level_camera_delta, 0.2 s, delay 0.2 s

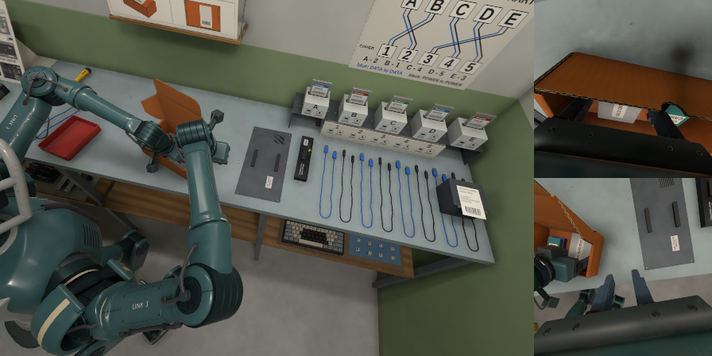R -110 597 413, 4 93 37, 99 1 -14, 30. L -253 755 525, 18 94 29, -84 -1 55, 89. Base. Camera 779, 7 86 51, 100 -8 0

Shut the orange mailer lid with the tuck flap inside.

R500500500 L500483500500500500500 B500500500
